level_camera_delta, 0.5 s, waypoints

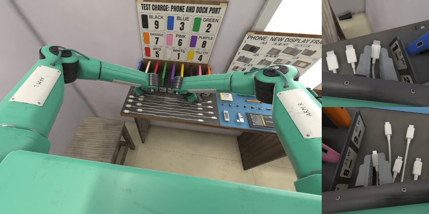R 236 615 512, 69 71 15, 22 0 -98, 11. L -167 607 574, -58 72 38, 55 0 83, 15. Base. Camera 632, 0 81 59, 100 0 0

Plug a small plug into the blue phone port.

R497490498500498501489 L502488496501502500485 B500500500
